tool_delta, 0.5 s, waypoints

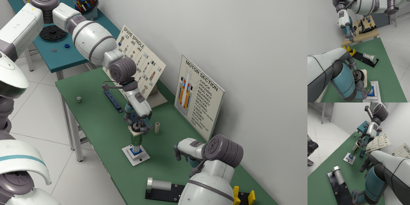R 176 925 610, -1 100 0, -50 -1 86, 41, tips 22 15 146, 22 100 148, 9 54 93. L -7 954 810, -6 99 -14, -80 3 60, 23, tips 27 -28 134, 25 -87 135, 9 -56 79. Base. Camera 1143, 5 70 71, 100 -7 0

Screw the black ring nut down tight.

R499500500500500500500t499501500i500500500m500500500 L499500500499500503484t494480491i503518493m500501501 B500500500
